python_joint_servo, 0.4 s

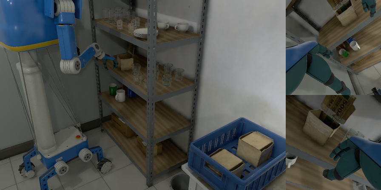R joints -10 11 -33 111 -28 -65 62, 442 -105 58, 16 11 -98, 92 -37 11, 39, tips 15 19 125, 21 72 126, 4 74 125. L joints -44 12 -29 144 -17 -64 18, 267 148 131, 0 0 -100, -100 0 0, 96, tips 15 12 123, 21 -106 124, 4 -106 125. Torso joints 765. Base. Camera -618 -1598 771, 61 65 -46, 73 -68 0
right.servo_j([-0.176, 0.199, -0.583, 1.930, -0.489, -1.128, 1.090])
right.gripper.move(0.039)
right.move_thumb(0.015, 0.019, 0.125)
right.move_index(0.021, 0.072, 0.126)
right.move_middle(0.004, 0.074, 0.125)
left.servo_j([-0.764, 0.208, -0.501, 2.505, -0.301, -1.115, 0.306])
left.gripper.move(0.096)
left.move_thumb(0.015, 0.012, 0.123)
left.move_index(0.021, -0.106, 0.124)
left.move_middle(0.004, -0.106, 0.125)
torso.move(0.765)
base.move(0.000, 0.000, 0.000)

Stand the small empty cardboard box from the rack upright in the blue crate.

right.servo_j([-0.158, 0.163, -0.638, 1.887, -0.682, -1.194, 1.470])
right.gripper.move(0.028)
right.move_thumb(0.016, 0.027, 0.124)
right.move_index(0.021, 0.065, 0.124)
right.move_middle(0.004, 0.069, 0.124)
left.servo_j([-0.764, 0.208, -0.500, 2.504, -0.301, -1.114, 0.306])
